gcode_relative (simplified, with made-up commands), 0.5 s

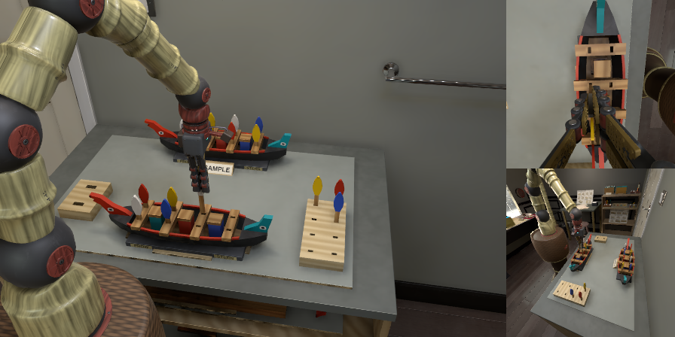R 497 -154 199, -1 0 -100, -100 1 1, 6. Base. Camera -439 -461 966, 79 14 -59, 16 -99 -1

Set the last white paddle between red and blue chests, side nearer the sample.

G91 G1 X0.0 Y0.1 Z-11.5 A0.0 B0.0 C0.0 S0.0
